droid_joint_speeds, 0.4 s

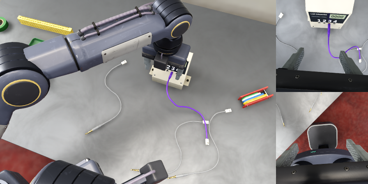R joints -50 21 -11 86 -12 86 41, 376 -19 319, 0 0 -100, 0 -100 0, 110. L joints -6 58 -7 37 -15 86 40, 656 221 169, -1 1 -100, 60 -80 -1, 81. Torso joints 536. Camera 437 -50 787, 18 37 -91, 86 -51 -4

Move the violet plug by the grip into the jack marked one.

[0.00, 0.00, 0.00, 0.00, 0.00, 0.00, 0.00, 0.00, 0.02, 0.25, 0.00, -0.40, 0.03, 0.14, 0.08, 0.26, 0.000]
